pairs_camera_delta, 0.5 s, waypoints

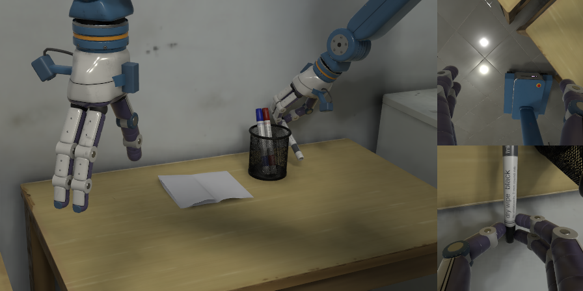R 147 -64 1541, -52 62 59, -79 -9 -61, 9, tips 0 -14 145, 12 14 146, -12 12 147. L -132 30 786, -3 93 36, 34 -33 88, 126, tips 0 75 145, 12 -74 147, -12 -74 147. Camera 1330, 4 -93 -36

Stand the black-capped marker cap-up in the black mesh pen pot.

R: position x=-2 y=-94 z=-51 rotation rx=+28.2 ry=-6.0 rz=+18.2 grip=-9 thumb thumb_x=+0 thumb_y=+5 thumb_z=-2 index index_x=+0 index_y=-3 index_z=-1 middle middle_x=+0 middle_y=-5 middle_z=-2 | L: position x=+0 y=+0 z=+0 rotation rx=+0.1 ry=-0.1 rz=+0.1
